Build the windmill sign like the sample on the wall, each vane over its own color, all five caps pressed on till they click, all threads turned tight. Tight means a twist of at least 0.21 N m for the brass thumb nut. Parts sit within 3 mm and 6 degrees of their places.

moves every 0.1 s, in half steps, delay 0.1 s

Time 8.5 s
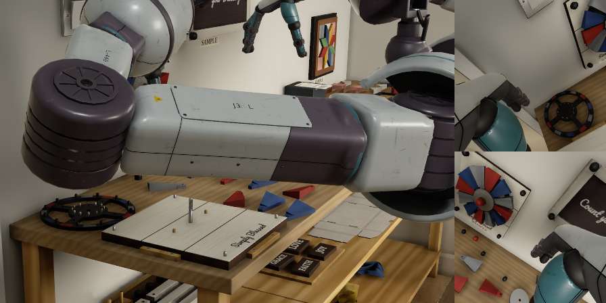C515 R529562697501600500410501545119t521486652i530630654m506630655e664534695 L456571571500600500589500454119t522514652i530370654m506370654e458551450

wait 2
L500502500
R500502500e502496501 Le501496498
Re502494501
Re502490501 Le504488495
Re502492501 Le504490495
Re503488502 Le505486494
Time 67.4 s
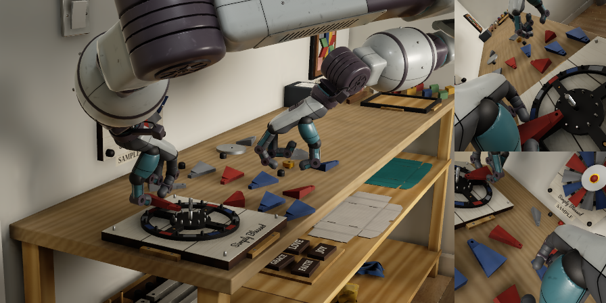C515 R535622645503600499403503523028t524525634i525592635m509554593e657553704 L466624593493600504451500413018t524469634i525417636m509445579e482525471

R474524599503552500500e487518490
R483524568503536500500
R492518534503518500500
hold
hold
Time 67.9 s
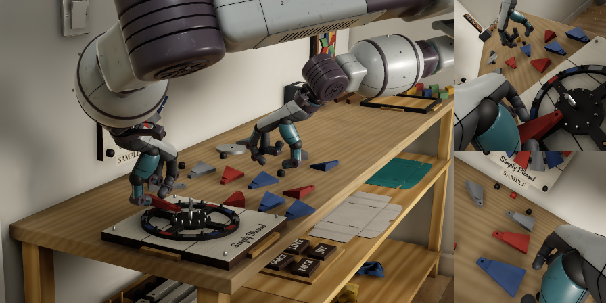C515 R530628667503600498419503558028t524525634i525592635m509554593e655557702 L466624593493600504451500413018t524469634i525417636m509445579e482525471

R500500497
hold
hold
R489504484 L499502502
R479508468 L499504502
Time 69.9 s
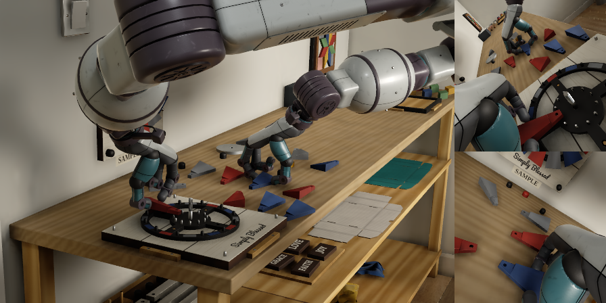C515 R524636660502600499418502558019t524530633i526584635m509554593e648562698 L466626593493600504451500413018t524469634i525417636m509445579e482526471

Rt501510496i502489495m500499496
Rt502516495i503485494 Lt500482493i504518491m500499499
R500498500m500500496
R500494500t502517494i503483493m500500496
R500486500t501518493i502483493m500500496
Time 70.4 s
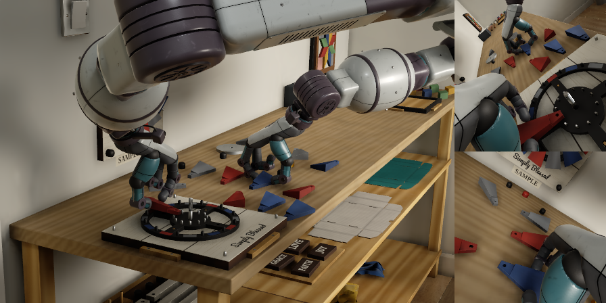C515 R525636660502600499418503558018t525531634i526583635m509554588e648562698 L466626593493600504451500413018t524469634i527417636m509444578e482526471

R500476500i502483493m500500496
R500470500
R500478500m500500496
R500490500
hold
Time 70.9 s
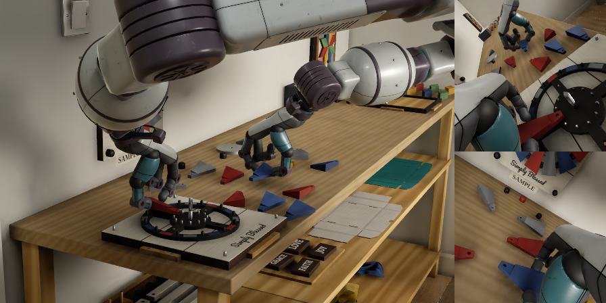C515 R525630660502600499418502558018t524531634i526583635m509554582e648561699 L466626593493600504451500413018t524469634i527417636m509444578e482526471

Rm500501498
L500500497500500500500
L498502496500496500500
L498504496500494500500t500487495i501514493
L500502497500494500500t500496498i500505498
Lt501500500i500499500
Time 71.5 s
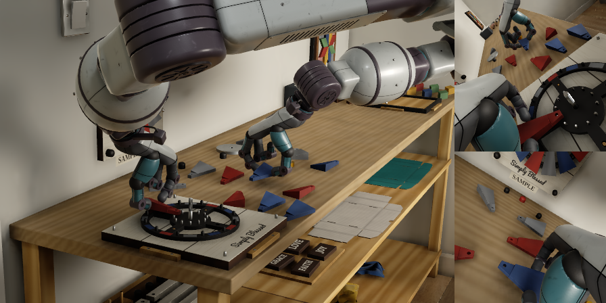C515 R525630660502600499418503558018t524531634i526583635m509555579e648561699 L466626593493600504453500412018t524469634i527417636m509444578e482526471

Lt501501500
Lt500502500i500499500
Lt500502500i500499500
Lt500503500i500496500m500501504
Lt500504499i499495499m500501507
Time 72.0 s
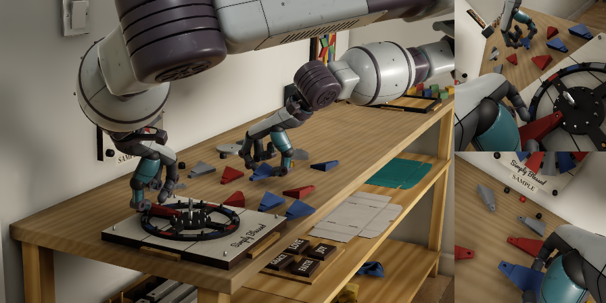C515 R525630660502600499418503558018t524531634i526583635m509555579e648561699 L466626593493600504454500411021t524471634i527415636m509444578e483526470

Lt500502499m500500507
Lt500501500i498498499m500500508
R497498498500498500500 L499498502m500500507
R485488483500490500500 L500482503500504500500m500501506
R471478465503480500500e469488501 L497462500500506500500
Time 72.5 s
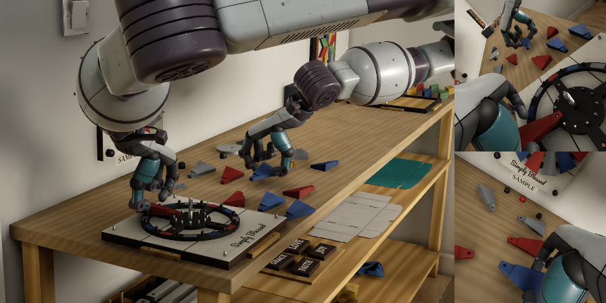C515 R524630660502600499418503557018t524531634i526583635m509555579e648561699 L466626593493600504454500411026t524474633i525410635m509445589e482526470

R448474440504468501500e444486497 L477448487500498500500
R431476419507456501500e426486491 L449448468498486496500e506470472
R423482407507450501500e415488485 L419462448498472493500e511474466
R420478408508450503500e414484484 L398476436498464493500e514480465
R421480406506450505500e413482481 L390488430498462493500e513488467
